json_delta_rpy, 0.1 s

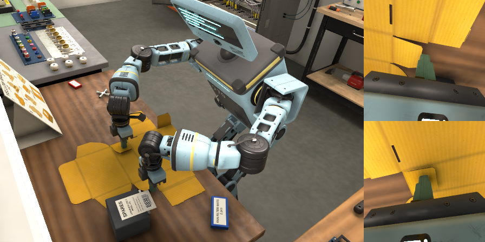R 609 -33 821, -1 0 -100, 1 100 0, 0. L 611 234 836, 0 2 -100, -1 100 2, 0. Base. Camera 904 826 1688, -43 -64 -63, -85 52 5

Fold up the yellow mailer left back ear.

{"left": {"position": {"x": 0.1, "y": -6.8, "z": 7.3}}}
